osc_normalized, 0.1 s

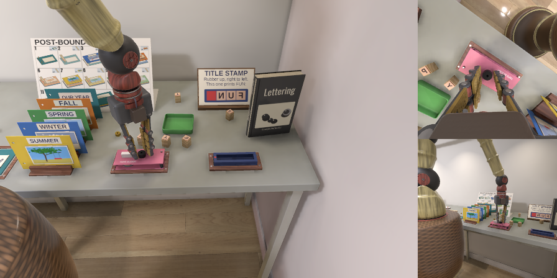R 440 -169 55, 1 0 -100, -84 55 -1, 27. Base. Camera -5 -513 567, 71 23 -66, 32 -95 2

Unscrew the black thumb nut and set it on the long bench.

[0.000, 0.000, 0.000, 0.000, 0.001, 0.023, 0.77, 0.000, 0.000, 0.000]
